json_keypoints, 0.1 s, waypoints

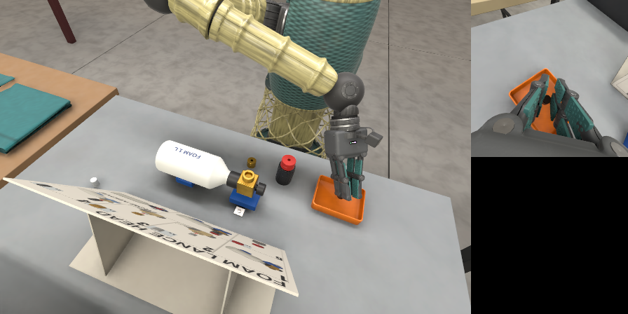R 700 178 63, 56 35 -75, 54 -84 0, 14. Camera 1109 20 563, -62 -20 -76, -34 94 4
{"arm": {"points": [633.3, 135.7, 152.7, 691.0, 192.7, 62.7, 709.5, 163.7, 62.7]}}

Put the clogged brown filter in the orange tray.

{"arm": {"points": [632.6, 136.1, 137.4, 694.6, 186.3, 47.2, 705.3, 169.2, 47.3]}}
